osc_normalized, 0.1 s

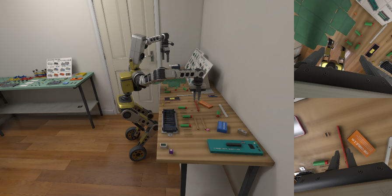R 417 -498 57, 0 0 -100, 94 -35 0, 22. L 337 -53 288, 0 0 -100, 0 -100 0, 110. Base. Camera -164 -1367 612, 18 87 -46, 96 -25 -9

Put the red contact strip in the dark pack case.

[0.000, 0.000, -0.031, 0.000, 0.000, 0.000, 0.60, 0.000, 0.000, 0.000, 0.000, 0.000, 0.000, -1.00, 0.000, 0.000, 0.000]
